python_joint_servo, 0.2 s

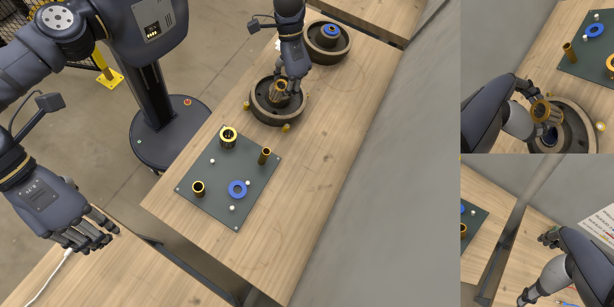R joints 73 84 -38 108 -95 90 -158, 463 -440 1112, 0 0 -100, 100 0 0, 96, tips 15 -12 123, 21 106 124, 4 106 125, -13 107 122, -28 104 102. L joints 78 43 -61 117 67 -92 46, 505 129 1004, -9 3 -100, -94 34 9, 36, tips 15 -20 124, 24 -72 126, 7 -71 126, -10 -42 56, -22 -42 51. Torso joints 629. Camera 689 -343 1581, -23 32 -92, 74 67 5
right.servo_j([1.281, 1.461, -0.666, 1.885, -1.662, 1.571, -2.761])
right.gripper.move(0.096)
right.move_thumb(0.015, -0.012, 0.123)
right.move_index(0.021, 0.106, 0.124)
right.move_middle(0.004, 0.106, 0.125)
right.move_ring(-0.013, 0.107, 0.122)
right.move_little(-0.028, 0.104, 0.102)
left.servo_j([1.369, 0.750, -1.063, 2.033, 1.175, -1.598, 0.810])
left.gripper.move(0.036)
left.move_thumb(0.015, -0.020, 0.124)
left.move_index(0.024, -0.072, 0.126)
left.move_middle(0.007, -0.071, 0.126)
left.move_ring(-0.010, -0.042, 0.056)
left.move_little(-0.022, -0.042, 0.051)
torso.move(0.629)

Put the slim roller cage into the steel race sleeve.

right.servo_j([1.322, 1.463, -0.709, 1.881, -1.658, 1.569, -2.763])
left.servo_j([1.377, 0.852, -1.046, 2.048, 1.252, -1.589, 0.745])
left.gripper.move(0.022)
left.move_thumb(0.017, -0.042, 0.118)
left.move_index(0.023, -0.061, 0.123)
left.move_middle(0.006, -0.061, 0.122)
left.move_little(-0.022, -0.042, 0.050)
torso.move(0.628)
